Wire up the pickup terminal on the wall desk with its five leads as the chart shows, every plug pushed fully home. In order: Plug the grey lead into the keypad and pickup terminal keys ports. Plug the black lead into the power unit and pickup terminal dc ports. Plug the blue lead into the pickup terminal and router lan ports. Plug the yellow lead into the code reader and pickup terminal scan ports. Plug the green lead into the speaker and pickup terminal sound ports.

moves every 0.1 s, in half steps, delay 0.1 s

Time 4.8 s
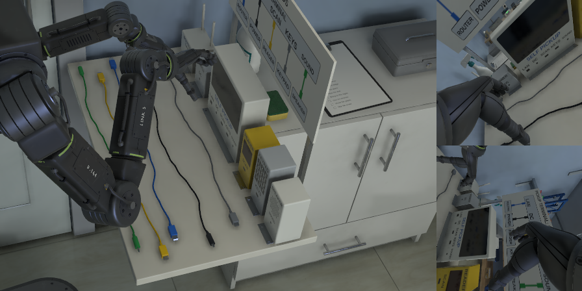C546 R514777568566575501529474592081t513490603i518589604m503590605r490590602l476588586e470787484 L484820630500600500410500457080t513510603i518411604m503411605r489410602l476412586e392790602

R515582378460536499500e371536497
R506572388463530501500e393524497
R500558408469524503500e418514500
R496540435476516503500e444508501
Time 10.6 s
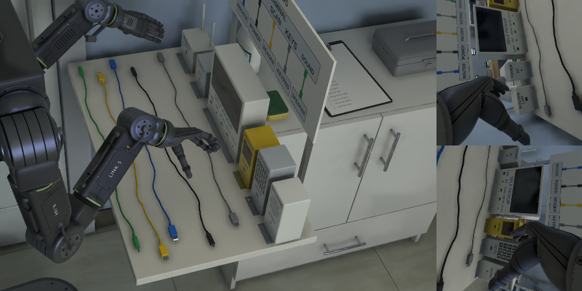C546 R516815542561571464550500586081t513490603i518589604m503590605r490590602l476588586e441815483 L474816660524571566406500535080t513510603i518411604m503411605r489410602l476412586e391811596

L499520497
hold
hold
hold
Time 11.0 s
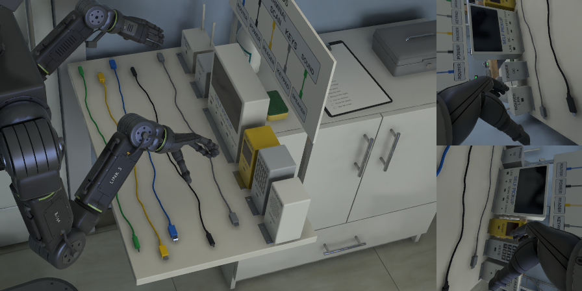C546 R516819542561571465550500587081t513490603i518589604m503590605r490590602l476588586e441821483 L474819660524571566406500535080t513510603i518411604m503411605r489410602l476412586e392818597

hold
Lm500502500
R499500497 Li498500500m500517498r500511501l500503502
Li496500500m500540486r500539494l501520506
Li496500500m501548466r501552474l505547495
Li497500500m502534461r502542458l506552471
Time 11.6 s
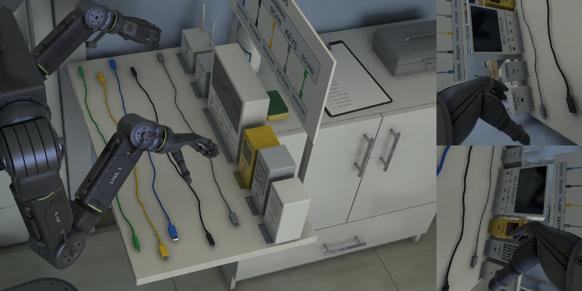C546 R516819542561571465550500587081t513490603i518589604m503590605r490590602l476588586e441821483 L474819660524571566406500535077t513510603i516411604m503429603r489424603l476418589e392818597

Lm502514471r502520460l504534461
Lr501504478l501510471
Lr501500492l500498488
Ll500499496
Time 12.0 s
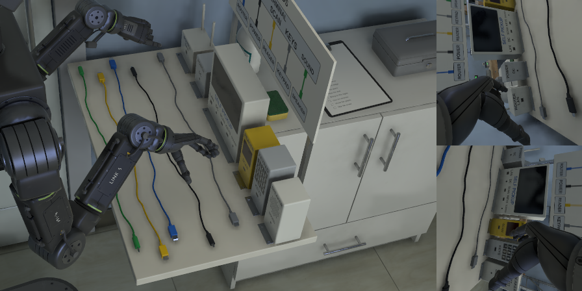C546 R516819542561571465550500586081t513490603i518589604m503590605r490590602l476588586e441821483 L474819659524571566406500535060t513511603i513411604m505463563r492466557l482468554e392818597

Rm500498500 Lr500500498l500499497
Ri498500500m500483498r500489501l500497502 Lr500500499
Ri496500500m500460486r500467495l501480506
Ri496500500m501452466r501448474l505453495 Ll501500499
Ri497500500m502465461r502457457l506448471
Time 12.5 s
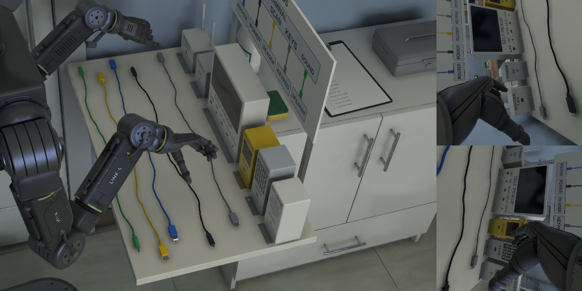C546 R516819542561571465550500586073t513490603i515589604m503561598r490567601l477576591e441821483 L474819659524571566406500535061t513511603i513411604m506463563r492466556l482467550e392818597

Rm502486471r502477462l504466461
Rm501497487r501496479l501490469
Rr500499495
Rt500501500i500499500r500500496l500501495 Lt500499500i500501500
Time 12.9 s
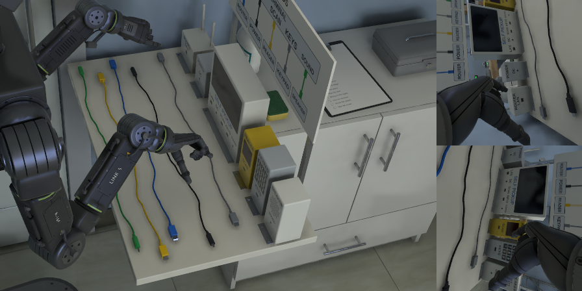C546 R516819542561571465550500587061t513489603i513589604m505537563r492534559l482532553e441821483 L474819659524571566406500535061t513511603i513411604m506463563r492466556l482467550e392818597

R503502495500504500500t500506501i500494501 L502502501500498500500t500494501i500506501
R511508495500510500500t500512501i500489501 L505508506500492500500t500489501i500511501
R520516492500516500500t500515501i500485501 L513514513500486500500t500485501i500515501
R527522492500520500500t500513500i500486500 L516520518500480500500t500487500i500514500e522500496
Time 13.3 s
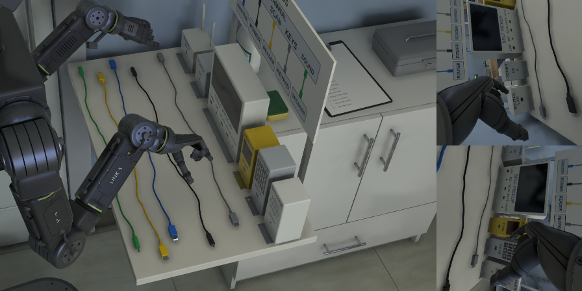C546 R517820542560571463553500585048t513498604i513580605m505536563r492534556l482532550e441821484 L475820660523571567405500533048t513503604i513420605m506463563r492466556l482467550e392818597

R533526491500524500500t500512500i500487500e516498516 L521522522501478498500t500488500i500513500e519498503
R537528489500528500500t500513500i500488500e522496515 L525526524502476501500t500487500i500512500e522498503
R538530487500530500500t500507500i500495500r500500499e531496511 L525528527502474501500t500493500i500505500m500500499e525496505
R541530486500530500500t500499500i499500500e531494514 L525530527502472501500t500501500i499500500e527494506
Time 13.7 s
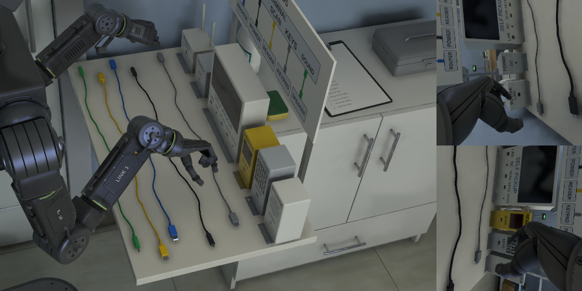C546 R522824540554571455564500577024t513513605i513564605m505536563r492534556l482532550e443821486 L478824664515571569402500521025t513487605i513436605m506463563r492466556l482467550e396818597

R541530486501528498500t500501500i500497500 L525530527501472498500t500499500i500503500e525494512
R541530486501528498500t500503500i500496500e531492519 L525530527501472498500t500497500i500504500e526492515
R539530488501530498500e531492519 L526528530501472498500e534492511
R539530488500530500500i500499500e539488517 L526528530500472500500t500495500m500500501e538490509
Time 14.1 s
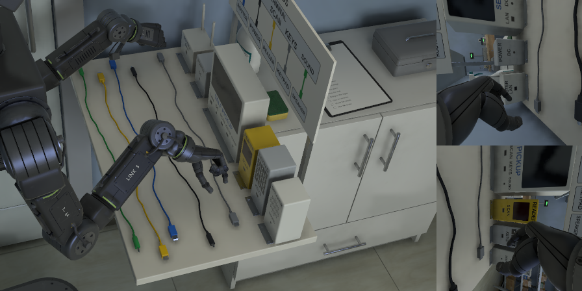C546 R529829538547571447575500566021t513515605i513561605m505536563r492534555l482532550e448820489 L482829669504571570400500505021t513485605i513439605m506463562r492466556l482467550e400817598

R538528487500528500500t501516496i502484496m500500498r500500499l501501499e538488519 L525528527500472500500t500487497i501513497m500500499r500500499l500500499e538488511
R538528487500526500500t500502500i500499500m499500500r500500501l501500500e536488518 L524526526500474500500t499500500i499500500m499500500l500501500e538488509
R532524488500524500500r500500501e531488519 L520524521503478499500t500501500r499500500e534490506
R526518491500520500500m500500501 L516518518503482499500t500504501i499494501m500500501r500500501l500500501e530490506
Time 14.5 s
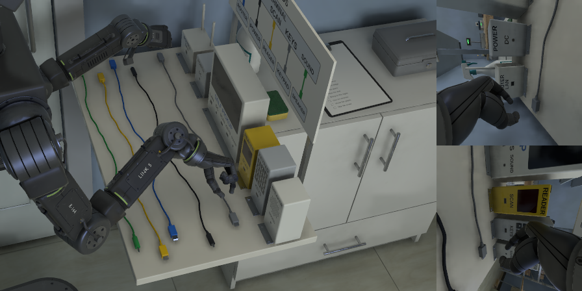C546 R535834536538571440585500553009t513523603i514554604m505536562r492534555l482533550e453818492 L486834674493571570400500490012t513478604i513445604m505463562r492466555l482467550e406815600

R517512492500514500500 L511512512e519492511
R511506495 L505506506500492500500e507492514
R505504496 L502502501
R501500498501502498500
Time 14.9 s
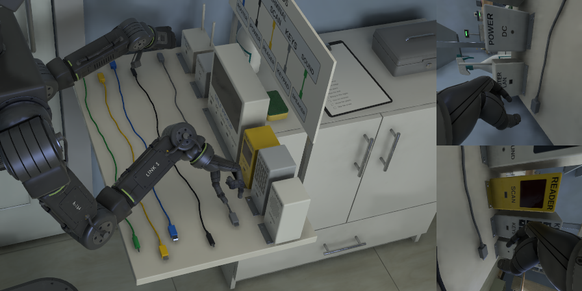C546 R538837535533570437589500546016t513519605i513559605m505536562r492534556l482532550e456817494 L487837676488571570401500483016t513481604i512441605m505463562r492466556l482467550e409814601

R499500497
hold
hold
R502520494502508501500 L498518503500492500500
R504538491502516501500 L496536509501482498500e515498496
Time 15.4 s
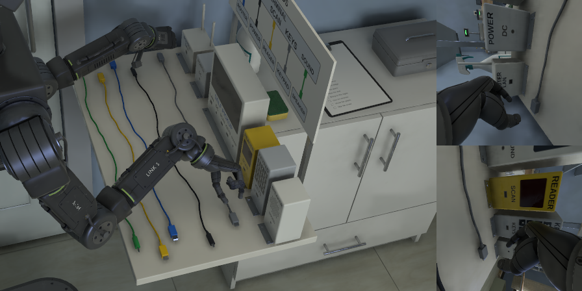C546 R538837535533570437589500546016t513519605i513559605m505536562r492534556l482532550e456817494 L488837676488571570401500483016t513481604i512441605m505463562r492466556l482467550e409813602

R507554490502522501500e513492513 L496554509501478498500e517496500
R507558490500520500500e519492508 L496558509501478498500e516494501
R504558491e523492499 L497556505e511494505
R500552493500506500500e517496497 L497550501e508496506
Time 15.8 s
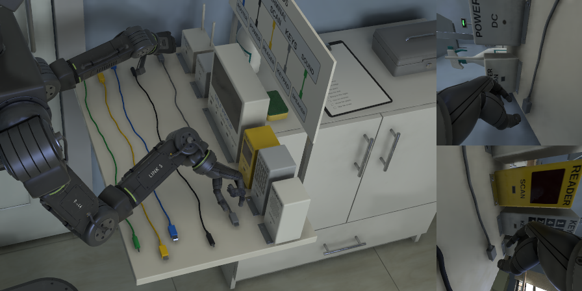C546 R539844534526571435593500537016t513519605i513559605m505536562r492534556l482532550e458816496 L487844678481571568404500473016t513481604i512441605m505463562r492466556l482467550e411813602

R499536494 L498534499
hold
hold
hold
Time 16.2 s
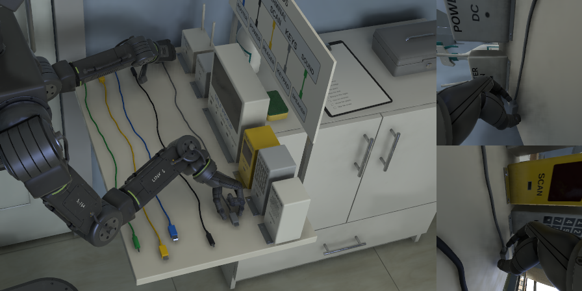C546 R539851533524571434594500534016t513519605i513559605m505536562r492534556l482532550e459816495 L487851679479571568405500470016t513481604i512441605m505463562r492466556l482467550e411813602

hold
R499502497t500504500i500498500 L499500497t500497500i500502500
Rt500506500i500496500 L499502497t500495500i500504500
hold
Rt500505500i500495500 Lt500496500i500504500
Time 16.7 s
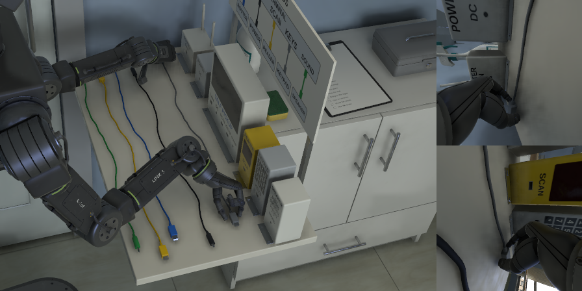C546 R539851533524571434594500535012t512522605i513558605m505536562r492534556l482532550e459816495 L487851679479571568405500470012t512478604i512443605m505463562r492466556l482467550e411813602

Rt500505500i500495500 L498500499t501496500i500504500
Ri500494500 Lt501496500i501505500
R498502499t501505500i501494500 Lt501496500i501505500
Ri501493500 Lt501496500i501506500
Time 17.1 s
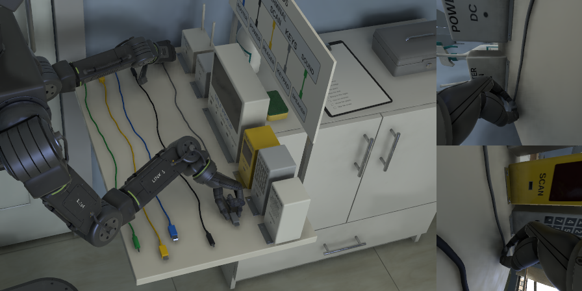C546 R539851533525571434594500535006t512527605i512555606m505536562r492534556l482532550e460816495 L487851679479571568405501470007t512474604i513445606m505463562r492466556l482467550e412813602

Rt501504499i501494498r500500499 Lt501496500i501506500
Rt501508497i502489496m500500498r500500498l500500498 Lt501497499i501505498r500500499
Rt502512495i503486494m500500497r500500497 Lt501493498i501509497m500500498r500500498l500500498
Rl501500498 Lt501488496i502513495m500500497r500500497
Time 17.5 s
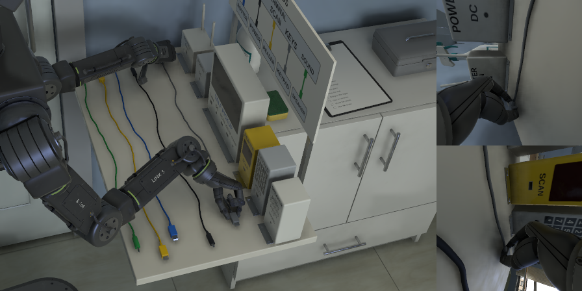C546 R539851533525571434594500535005t512528605i513553606m505537562r492534555l482532549e460816495 L487851679479571568405501470005t512473605i513447606m505463562r492466555l482467550e412813602

Rt501513496i502487496m500500497r500500498l501500498 Lt502488496l501500498
Rt501512496m500500497r500500498 Lt502488496i502513496m500500497r500500498l501500498
Rr500500498l500500498 Lm500500497r500500498
R499502497 Lr500500498l500500498
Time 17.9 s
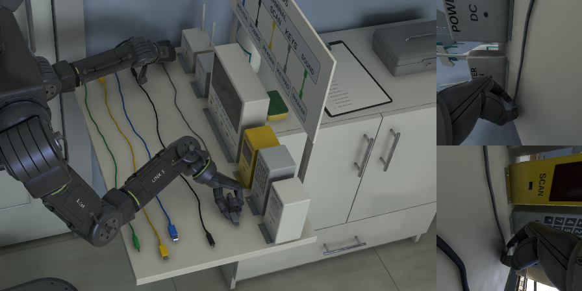C546 R539851533525571434594500535004t512528604i513553605m505537558r492534552l483533547e460816495 L487851679479571568405501470004t512472604i513448605m506463559r492466553l483467548e412813602

Rm500500497r500500498l500500498
R499500497 L498498499m500500497r500500498l500500498
R498484496500492500500 L498482499499508502500
R497464498500482500500m500500498r500501498l500501499 L497462498500518500500
R492440497500470500500t501510497i502489496m500501498l500501499 L496438492500532500500t501490497i502511496m500500498r500499498l500499498
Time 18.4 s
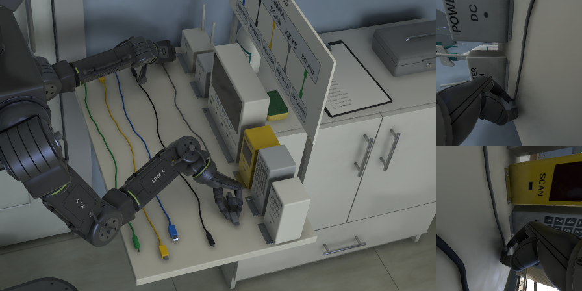C546 R539851533525571434594500535004t512528604i513553605m506537555r492533550l482533545e459816495 L487851679480571568404500471004t512472604i513448605m506463555r492466550l482467545e411813602

R488428497500460500500t501506499i501492498 L497426479500540500500t501492498i502510497
R483440496500456500500t501508498i501491498m500501500r500501499l500501499 L507432444500546500500t501490497i502511497m500499498
R485460497500454500500t501510497i501490497 L517448410500548500500t501489496i502512496r499499499l500499499
R488480497500452500500t501511497i502489497 L528466381500548500500t501488496
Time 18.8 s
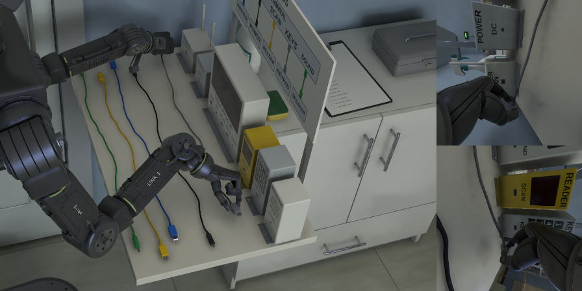C546 R538841533537571440585500552005t512527605i513553606m506538553r492534548l482534544e458818487 L487841676492571570401500489005t512473604i513448605m506463553r492466548l482466544e403812607

R489490498500452500500t501512496i502488496r499501499l500501499 L532478367500548500500
R488492497500452500500t501513496i502487496m500500499 L532484360500546500500r500499499
R488494497500452500500 L532486360500546500500
R486494495500452500500t502513496 L532484360498546499500
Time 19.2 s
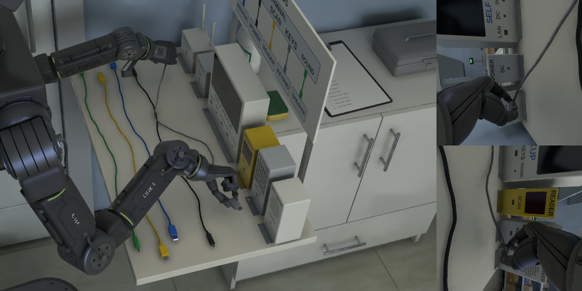C546 R537839534551571452569500573005t512528604i513553606m506538553r491536547l482535543e457818477 L492836657510570570401500515005t512473604i514448605m506462553r491465547l482465543e396814607

R486496495500452500500 L532486360498546499500
R486496495502452501500 L532488360498546499500e497504491
R485496497502452501500 L531490362500546500500e504504491
R485496497502452501500 L528494374499548502500e506500502
